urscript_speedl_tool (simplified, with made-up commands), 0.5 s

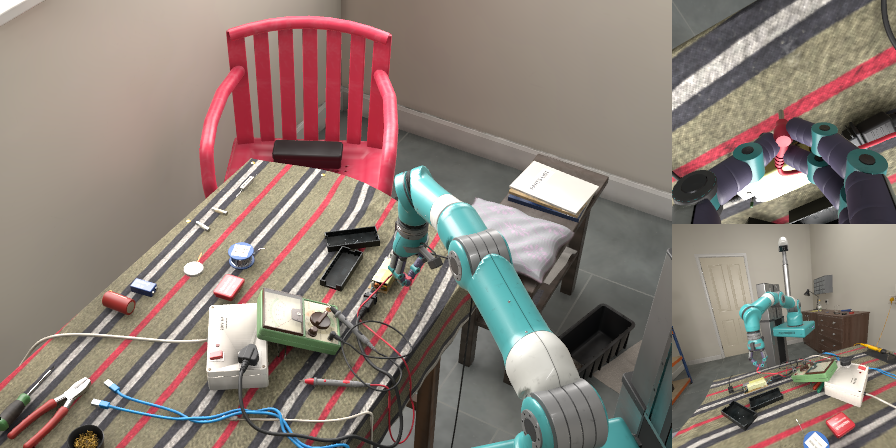R 126 1368 1419, -3 100 3, -82 -1 -58, 2, tips 0 -9 121, 10 8 123, -10 5 123. Camera 1430, -1 65 76, 100 1 0

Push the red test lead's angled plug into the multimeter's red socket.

speedl(in_tool([-0.018, 0.109, -0.036, -0.17, -0.10, 1.25]), a=5)
rq_move(255)
set_thumb([0.000, 0.002, -0.002])
set_index([0.000, -0.005, -0.005])
set_middle([0.000, -0.002, -0.002])
